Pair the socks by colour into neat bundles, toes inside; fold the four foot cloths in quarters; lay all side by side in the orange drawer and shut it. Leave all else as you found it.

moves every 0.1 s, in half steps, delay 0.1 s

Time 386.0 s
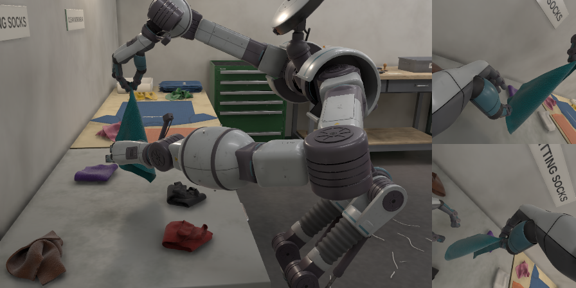C518 R434553575496594534401500488000t522552652i530570654m506569653e471506674 L438600546489540591599500512046t521475653i530409655m506409655e559565430

hold
hold
hold
hold
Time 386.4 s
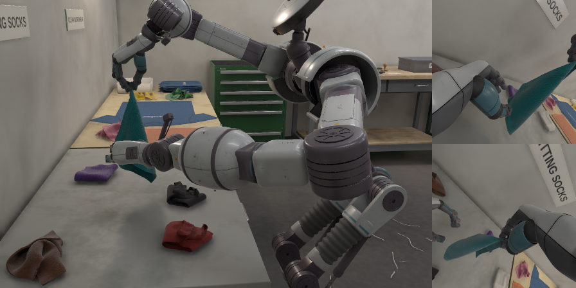C518 R434553575496594534401500488000t522552652i530570654m506569653e471506674 L438600546489540591599500512046t521475653i530409655m506409655e559565430

hold
hold
hold
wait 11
R500500500500494500500 L499500492500502500500e500486498
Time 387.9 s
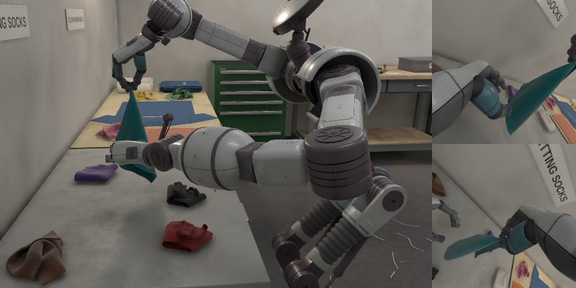C518 R434553575496594534401500488000t522552652i530570654m506569653e471506674 L438600546489540591599500512046t521475653i530409655m506409655e559565430

R502500500498488500500 L496500481500504500500e502486498
R502500502498484500500 L493498477500506500500e504496498
R502500502498484500500 L494500479500506500500
R500500500498484500500 L494500481500506500500
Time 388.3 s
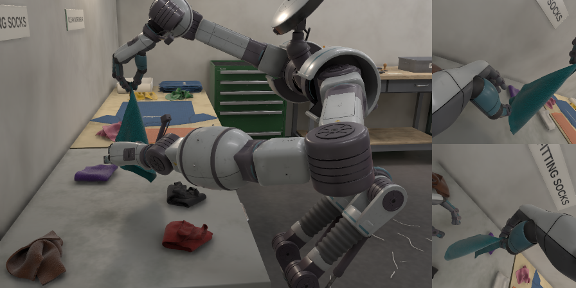C518 R434553575493594533402500479000t522552652i530570654m506569653e471508678 L437600543492541591600500509046t521475653i530409655m506409655e559564430

R500498500498484500500 L492500483500508500500
R500500500498482500500 L492500487500508500500
R500500502496480500500 L489500489500508500500
R502500502496476498500 L487500490500510500500
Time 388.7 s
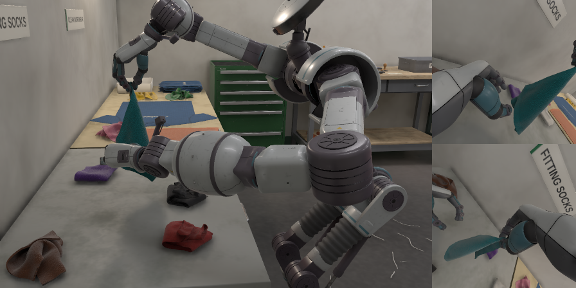C518 R434553574489595531406500467000t522552652i530570654m506568653e472510683 L436600539497541591600500503046t521475653i530409655m506409655e559569430

R502500502496474498500e507510529 L487500490500512500500
R500500502496474500500 L487502488500512500500
R500500502496474500500 L485502488500514500500
R502500502496472498500 L485500490502514500500
